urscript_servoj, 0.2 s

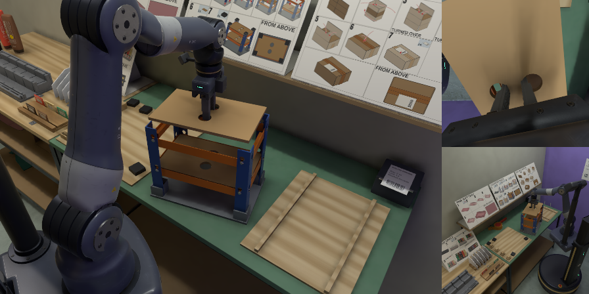R joints -28 27 79 0 75 -99, 457 214 291, 0 -1 -100, 80 60 -1, 24. Torso joints 541. Base. Camera 39 -499 817, 43 66 -62, 85 -53 2
servoj([-0.4946, 0.4638, 1.3814, -0.0024, 1.3025, -1.7235])
rq_move(200)
set_torso([0.541])
set_base([0.000, 0.000, 0.0000])

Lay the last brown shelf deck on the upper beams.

servoj([-0.4947, 0.4806, 1.4075, -0.0026, 1.2595, -1.7233])
rq_move(254)
